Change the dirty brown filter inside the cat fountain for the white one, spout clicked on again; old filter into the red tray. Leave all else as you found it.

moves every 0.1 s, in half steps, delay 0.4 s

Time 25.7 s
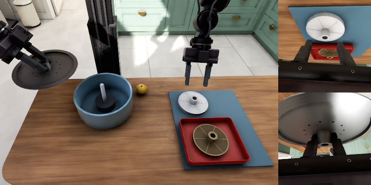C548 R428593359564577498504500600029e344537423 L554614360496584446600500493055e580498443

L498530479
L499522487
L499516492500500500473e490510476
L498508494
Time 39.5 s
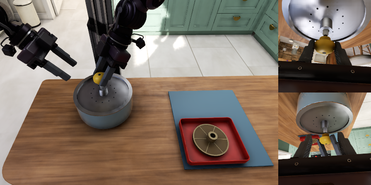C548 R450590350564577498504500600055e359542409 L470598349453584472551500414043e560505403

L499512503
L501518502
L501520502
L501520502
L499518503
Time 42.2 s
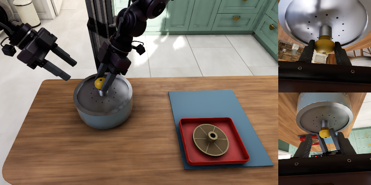C548 R450590350564577498504500600055e359542409 L470604348453584472551500414043e558508403

L502500504
hold
L502500504
L508490508499500503500
L516476513
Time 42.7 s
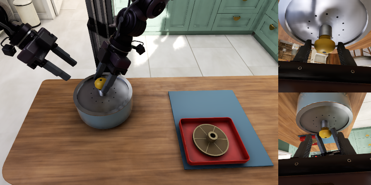C548 R450590350564577498504500600055e359542409 L470603348453584472551500414064e558508403

L527460519497500503500
L535448522496500506500
L539442525497500508500e543466547
L538444523496500506500e539466547
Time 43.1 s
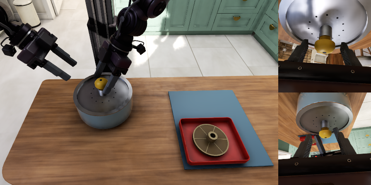C548 R450590350564577498504500600055e359542409 L471603349453583472551500414071e559507404

L529456518496500506500
L519472514
L508486508
hold
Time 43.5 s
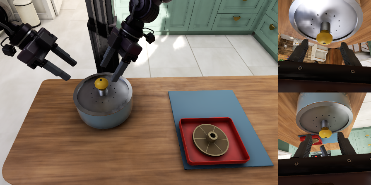C548 R450590350564577498504500600055e359542409 L478592353449581470551500414071e568501413

hold
L499498503
hold
hold
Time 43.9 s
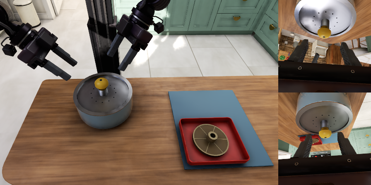C548 R450590350564577498504500600055e359542409 L483586356447579468551500414071e573498420

hold
hold
hold
hold
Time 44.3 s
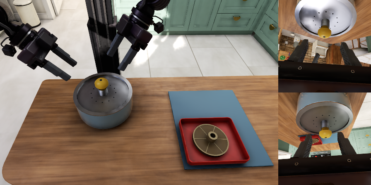C548 R450590350564577498504500600055e359542409 L483586356447579468551500414071e573498420

hold
hold
hold
hold
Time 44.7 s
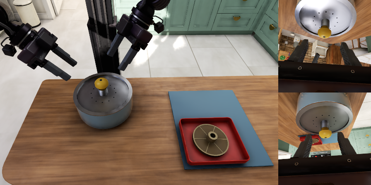C548 R450590350564577498504500600055e359542409 L483586356447579468551500414071e573498420

hold
hold
hold
hold
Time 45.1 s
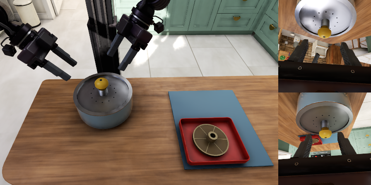C548 R450590350564577498504500600055e359542409 L483586356447579468551500414071e573498420

done
